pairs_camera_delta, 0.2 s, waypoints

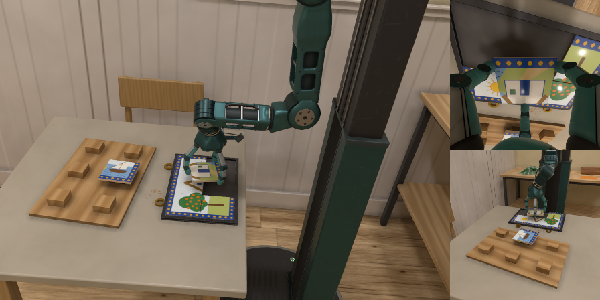R -56 64 1313, -12 85 52, -33 46 -82, 107, tips 0 -64 153, 55 32 153, -51 29 154. Base. Camera 1599, 7 -82 -56

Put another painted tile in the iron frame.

position x=+37 y=+17 z=-11 rotation rx=-2.3 ry=+8.4 rz=+4.9 grip=-15 thumb thumb_x=+1 thumb_y=+16 thumb_z=+0 index index_x=-15 index_y=-17 index_z=+0 middle middle_x=+8 middle_y=-8 middle_z=+0 | base forward=+0 left=+0 turn_left=+0.0
